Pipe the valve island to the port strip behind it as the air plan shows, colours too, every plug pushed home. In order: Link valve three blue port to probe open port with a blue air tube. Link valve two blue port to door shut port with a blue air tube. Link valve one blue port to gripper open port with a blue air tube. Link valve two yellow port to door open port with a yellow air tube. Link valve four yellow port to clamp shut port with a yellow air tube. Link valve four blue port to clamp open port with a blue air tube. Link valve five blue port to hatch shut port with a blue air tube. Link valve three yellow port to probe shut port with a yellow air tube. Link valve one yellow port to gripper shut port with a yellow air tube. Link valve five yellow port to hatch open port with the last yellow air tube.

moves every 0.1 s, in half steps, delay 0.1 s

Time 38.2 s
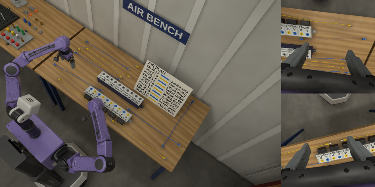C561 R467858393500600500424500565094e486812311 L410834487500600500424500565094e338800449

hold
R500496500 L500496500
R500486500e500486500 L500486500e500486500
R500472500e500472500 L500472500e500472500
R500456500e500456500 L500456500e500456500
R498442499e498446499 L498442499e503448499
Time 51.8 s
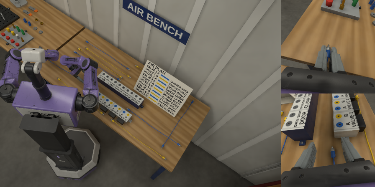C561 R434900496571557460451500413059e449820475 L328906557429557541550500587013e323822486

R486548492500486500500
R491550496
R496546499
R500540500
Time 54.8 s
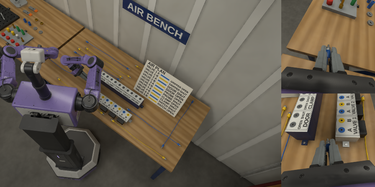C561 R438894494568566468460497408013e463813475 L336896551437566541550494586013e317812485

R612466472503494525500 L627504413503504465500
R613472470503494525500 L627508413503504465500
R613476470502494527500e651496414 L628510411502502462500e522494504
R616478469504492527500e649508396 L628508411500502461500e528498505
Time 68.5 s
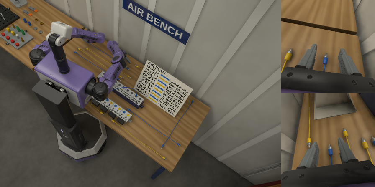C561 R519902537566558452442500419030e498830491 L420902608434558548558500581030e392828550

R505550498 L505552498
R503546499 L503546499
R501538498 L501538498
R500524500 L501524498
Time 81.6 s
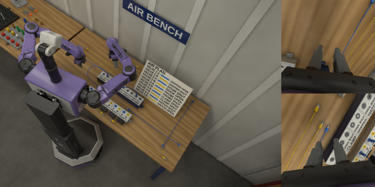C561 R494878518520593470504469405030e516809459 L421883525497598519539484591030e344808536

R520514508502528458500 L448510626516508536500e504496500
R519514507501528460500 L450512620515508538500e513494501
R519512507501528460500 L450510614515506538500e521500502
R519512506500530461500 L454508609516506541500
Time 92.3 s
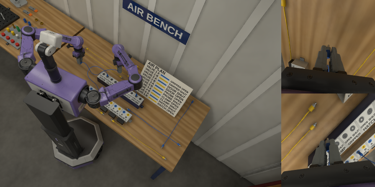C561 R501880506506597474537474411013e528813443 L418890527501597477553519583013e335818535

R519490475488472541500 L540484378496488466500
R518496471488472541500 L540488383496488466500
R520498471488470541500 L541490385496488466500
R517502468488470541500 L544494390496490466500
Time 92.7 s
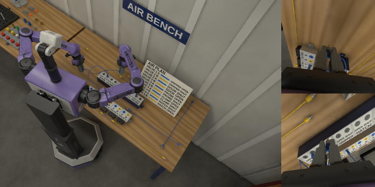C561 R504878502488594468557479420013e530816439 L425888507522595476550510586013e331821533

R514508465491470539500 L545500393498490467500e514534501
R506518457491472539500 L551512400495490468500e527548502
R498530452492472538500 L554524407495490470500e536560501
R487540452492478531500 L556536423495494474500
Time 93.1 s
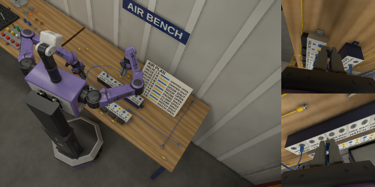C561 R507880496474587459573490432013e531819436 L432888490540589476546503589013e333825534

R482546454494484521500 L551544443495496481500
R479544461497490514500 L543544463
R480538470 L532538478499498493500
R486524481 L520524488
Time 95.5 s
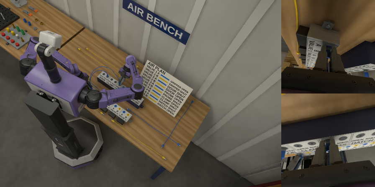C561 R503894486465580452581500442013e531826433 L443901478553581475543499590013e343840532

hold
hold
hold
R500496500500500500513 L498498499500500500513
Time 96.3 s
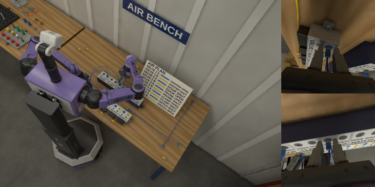C561 R502893486466581452581500442026e532826432 L443901477552582475543500590026e343840532

R505478509501502498500 L491478507499500502500
R512454518500504494500e500484504 L480454513500500504500
R522432532501510486500 L465432523503502510500
R524422542503516475500 L456424530506504517500e476430512
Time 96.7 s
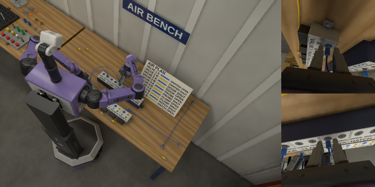C561 R503890487466581453581499441026e532825432 L442898478551582475543500590026e342837533

R523432546504522467500 L452434539507508524500
R518450546505526461504 L454454546507510531504
R513474544504528458500 L457480554506512535500
R509490542504528458500 L460496564504514538500
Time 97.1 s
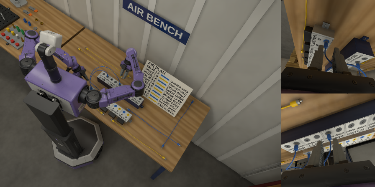C561 R507879494475587458573488432029e531818435 L435887484541588477546502589029e338826535

R505504543504528458500 L461510571501516541500e513470505
R501512541504528458500 L461518577500516543500e522480504
R500518539504528458500 L461524581502516544500
R499522536504528458500 L463526587504518545500
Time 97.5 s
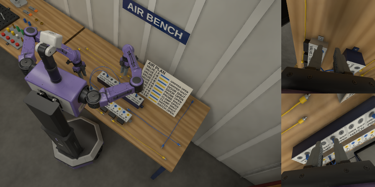C561 R508879502491592462554473420030e528814442 L427888497516596476552513584030e341819536

R498524532504528458500 L467526593505516543500
R499524530504528458500e477498541 L470522596506516543500
R499522525506528459500 L475516602509514542500
R500520522506528457500 L477512607511514543500e562484501
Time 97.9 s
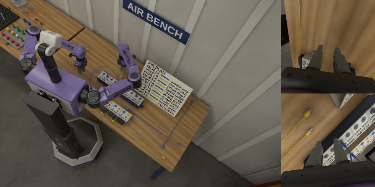C561 R508883507508593464533464413030e524813449 L422892512490597478555524580030e349815536

R500516517506528457500 L482506611514512540500e567490499
R501512513506528457500 L486498615517512539500e564486495
R500508511506528457500 L488490618520510536500e569480493
R500508506506528457500 L489486620525508536500e568482491
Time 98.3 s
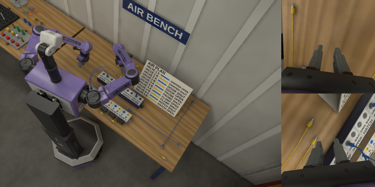C561 R508885510522591465512462408030e521812453 L419893527470594485555530578030e356814536

R498504506508526458500 L487482620528506533500e560484490
R498502506508526458500 L487482620529506529500e554490489
R495500507508526458500 L481482617533506524500e538494491
R493500508508526458500 L478482614535504520500e531496493
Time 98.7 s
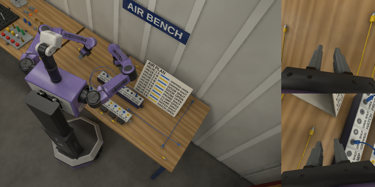C561 R508886511540584463486466407030e515809460 L417891549450587500552529580030e368811534

R489500511508526458500 L473484610538504519500e524500494
R489500513510526459500 L472488607538502517500e519504495
R487502512510526459500 L471492600541502516500e512510496
R486506514510526459534 L469498595542502514534
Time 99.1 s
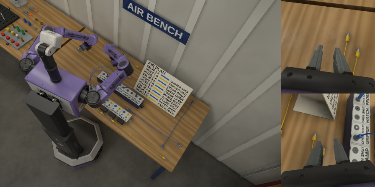C561 R506887513552576461467475409030e509807466 L413888565442580516550520584030e371811534

R486516514510526459500 L468510586540504514500
R487528512508526458500 L470524576537504515500
R490546509508522464500 L477542558531504514500
R493560506507518473500 L484556539523502513500
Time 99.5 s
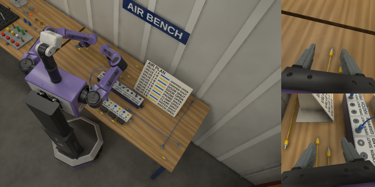C561 R504889515562565456449490414064e497808473 L408889580436570532550506586064e373814533

R497560503505510483500 L492558520513502510500
R500552500 L499552508
R501532498501502496500 L499534502
R499516497
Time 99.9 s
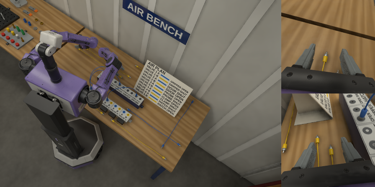C561 R504898516566558452442499419064e489817478 L406898585432562539551501586064e378821532

hold
hold
hold
hold
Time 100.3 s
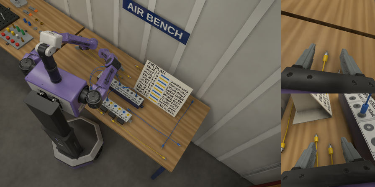C561 R503900515566557452442500419064e489818478 L406900585432562540551500586064e378823532

R503518497500496500466 L500518500503500503466e510524496
R507536494500494500500 L500536500505498509500e521544485
R507550492500494500500 L498550499505498509500
R506552496500496500500 L500550500504498506500
R503546497e497538497 L500544500503500503500
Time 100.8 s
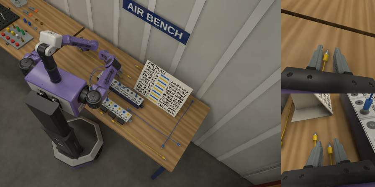C561 R504904515568557454443500418030e489821478 L405905585430559540550500586030e381828530

R501538498500498500500 L498538499
R500524500 L499526497
hold
hold
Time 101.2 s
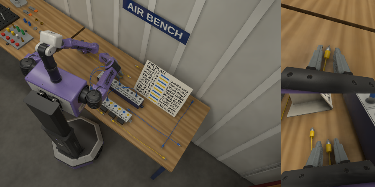C561 R505911514568557454444500417030e488827478 L405911585429557541550500587030e384833527

R498502499500500500470 L500502500500500500470
hold
hold
hold
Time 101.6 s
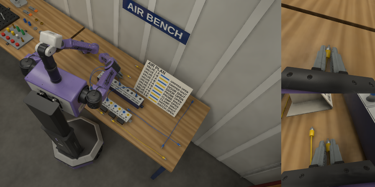C561 R504911514568557454444500417013e488827478 L405911585429557541550500587013e384834527

R502500501
R502492501 L499492502
R502480501 L499482502
R500472500 L499472502
R500468500 L500468500
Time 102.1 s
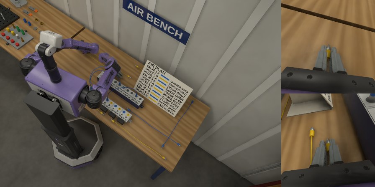C561 R505911514568557454444500417013e488826478 L405911585429557541550500587013e383833528

R501478498
hold
L500496500
R500500500
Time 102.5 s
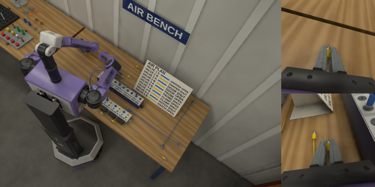C561 R505907514568557454444500417013e489823478 L405907585429557541550500587013e383830529

hold
hold
hold
R498474499501500503500 L501476498499502497500
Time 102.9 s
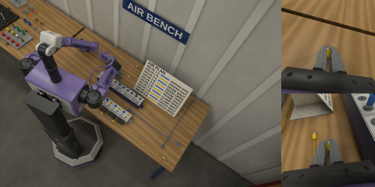C561 R505906514568557454444500417013e489823478 L405906585429557541550500587013e382829529

R496448500505502504500e523452492 L503452499495502496500e474460516
R488414502512504509500e537418482 L505426498487504489500e459438527
R477392497518508514500e543400474 L506416496481504484500e447432526
R470374494522510515500e542386465 L506416496475506477500e439430523
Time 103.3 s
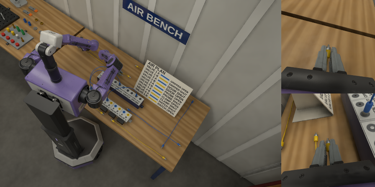C561 R504898515566561456444501417013e494812476 L406899585432561540552501586013e377821532

R462366492523512518500e534382458 L505420498471506476500e436436520
R458362487522512515500e525386454 L503426497471506476500e438448514
R454362486520512514500e516392450 L501430496471504476500e440456510
R447364481518510514500e505398448 L496434494472504474500e439462508
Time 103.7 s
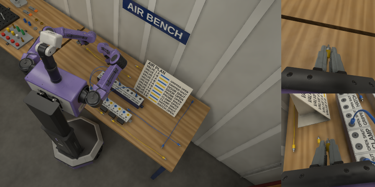C561 R499879514558571461439506421013e498797470 L407887585441574533555506583013e369813534

R442368479518510514500e500404446 L492436493470504473500e435466506
R433372473518510514500e492408445 L484438487470506473500e429470504
R426378470518512514500e488414444 L477440482468506472500
R417392465520510514500e485424445 L465446473468508472500
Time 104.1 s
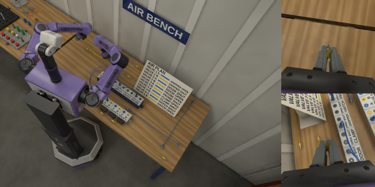C561 R490857510551580467435510425013e499781461 L406876583454586521558511580013e358807536

R412410463520510514500e487436447 L457452468470508473500
R418436463518508514500 L453464466473506476500
R429458467515508512500 L456472470478506480500
R453478477 L470486477
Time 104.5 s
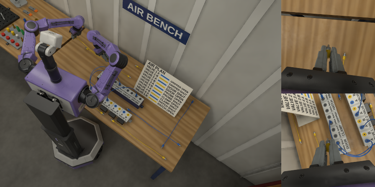C561 R476842505543587474430514430013e497769452 L400868579469595508564515575013e344804535

hold
R493498497
L500500500
hold
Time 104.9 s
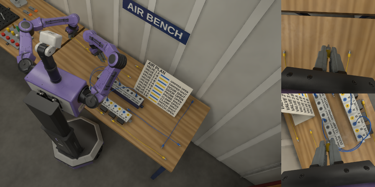C561 R470839502539589477428514432013e497767450 L396866576474597503566516573013e338804534

hold
hold
hold
B500500494
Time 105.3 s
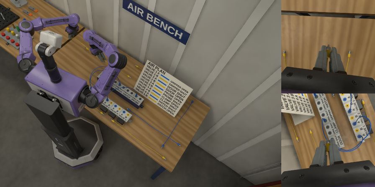C561 R470839502539589477428514432013e496767450 L396866576474596502566516573013e338804534

B499500482
L503500499 B498500465
R503500497 L505498498 B497500450
L508498497500500500500 B496500439
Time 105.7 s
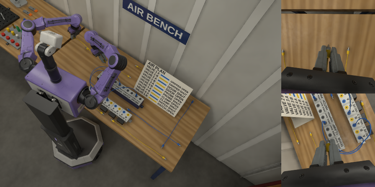C561 R473839499538589475425514436013e497767445 L403867576474597504570516570013e343804536

R504500495 B496500431
B496500426
R501498498 B496500424
B496500426
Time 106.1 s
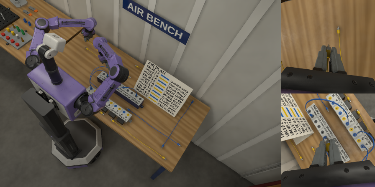C561 R486839481532589468414514451013e500767424 L432866571475597508582516556013e365804544

B496500432
B496500442
B497500455
B498500470
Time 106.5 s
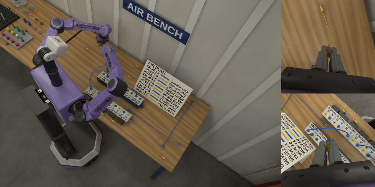C561 R496839460525589462405513471013e497767400 L462866559477596514591516537013e393804546

R496500505 L497500503 B500500485
L496500505 B500500490
L496500505 B501500480
L499500502 B501500463
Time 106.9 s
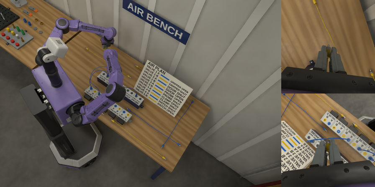C561 R498839455523589461404514475013e496767397 L468866556478597515593516533013e397804547

L504498495 B501500447
B501500436
R503500493 B502500429
B502500428
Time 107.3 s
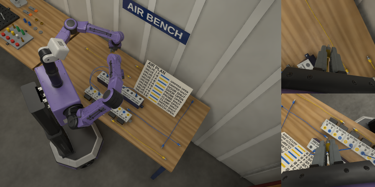C561 R503839439516589458401514491013e491767379 L490866543481597518597516517013e421804545

L500500500 B501500432
B501500441
B501500454
L497500501 B501500470
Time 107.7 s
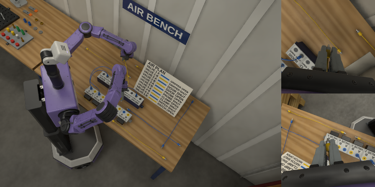C561 R505839419508589456401514509013e483767363 L512866523484596521599516499013e444804539

R500500504 B500500486
L495500507
hold
hold
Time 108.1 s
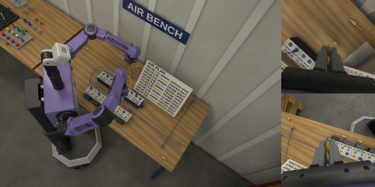C561 R505839415506589455402514513013e481767362 L516866519485597522599516495013e446804538

hold
R501500498
hold
hold
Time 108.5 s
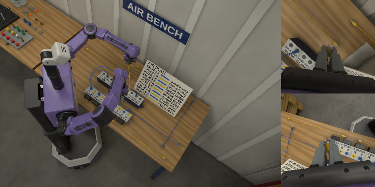C561 R505839415506589455402514513013e482767362 L516866519485597522599516495013e446804538

hold
R484514509512502498500 L480504501490502503500
R465532516525502497500 L461506500481506505500
R441554530536504497500 L435510500471508508500
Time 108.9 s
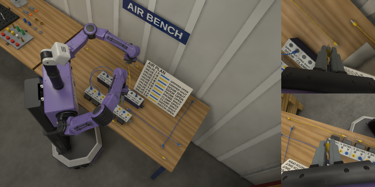C561 R504840416507590457402514514013e482767360 L514867520485597520598517494013e444804540

R425570541540502497500e521528463 L419508502468510509500
R416586555542504497500e528536479 L412506504466510510500
R417596564542504497500e533540492 L415502503464510509500
R420602571545506496500e533542509 L423498499460512508500
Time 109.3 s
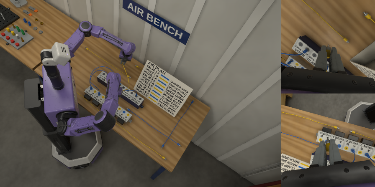C561 R494850421508596475402513518013e485770356 L504868520482598506597519487013e435806546

R425604574545508494500e532542521 L430494498460512508500
R428606577548510493500e530540533 L432492497459514505500
R430602578548510493500e527538545 L434494498457514505500
R431592571550510494500e521532551 L435504500454516501500
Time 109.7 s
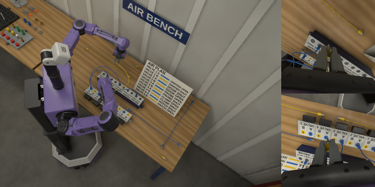C561 R482867433511599498404511525013e490777359 L492867520478596485595518476013e423809551

R432580563550512494500e515528553 L436516503452516500500
R436564552548514493500e513526548 L436536503453516499500
R444552544548514493500e515536545 L435552500456514497500
R461550545546514492500e523556539 L439570486463512496500
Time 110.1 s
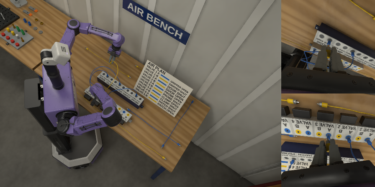C561 R472881444516596523406508534013e493782368 L481869520475590463593510464013e412813554

R479554548546512492500 L444580473471510497500
R497556551536510495500 L456578463482506497500
R509556547527506496500 L468568461490502498500
R516548541 L478552463
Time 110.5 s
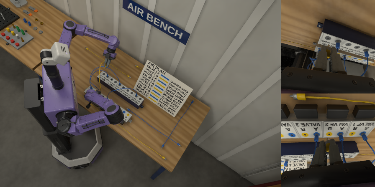C561 R467891453522586546409501542013e498796375 L471883516474582448590501457013e404818555

R514540529 L482540469498500499500
R510524519 L488524480
R505512509
hold
